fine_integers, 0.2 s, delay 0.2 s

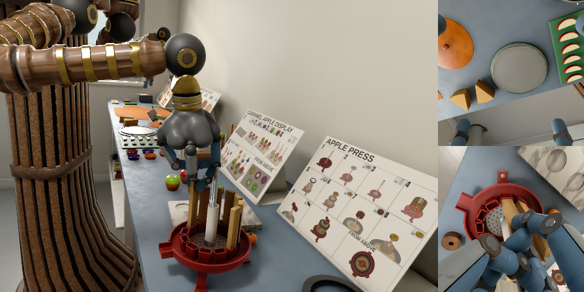R 473 -582 197, 11 13 -99, 99 12 12, 0, tips 0 34 121, 16 -2 180, -2 17 180, 18 0 147. L 216 600 287, 0 0 -100, 71 -71 0, 195, tips 0 110 179, 110 0 179, 0 -110 179, -110 0 179. Base. Camera 495 -1229 479, 5 96 -28, 100 -2 9
47338,-58214,19704,-20688,-23451,-2641,0,0,3423,12074,1628,-171,17982,-204,1709,17956,1798,15,14743,21621,59997,28721,29016,11996,60,19540,0,10975,17883,10984,0,17878,-1,-10982,17880,-10981,0,17880,0,0,0

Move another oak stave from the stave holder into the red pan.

47338,-58207,19241,-20696,-23464,-2507,0,0,3404,12132,678,571,17483,533,620,17373,1844,20,14631,21639,59984,28723,29008,11994,39,19540,0,10975,17883,10984,0,17878,-2,-10982,17879,-10981,0,17880,-1,-12,-1
